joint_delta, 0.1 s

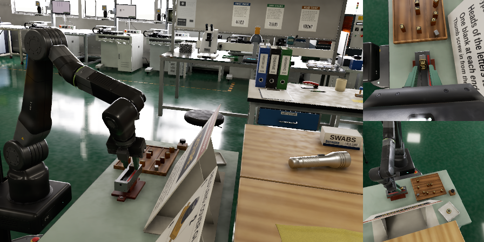R joints 16 26 78 27 85 -110, 502 -82 82, 1 46 -89, 100 -1 0, 26. Torso joints 255. Camera 833 -1041 577, -17 93 -32, 98 19 6

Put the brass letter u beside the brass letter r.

R491481499506494557500
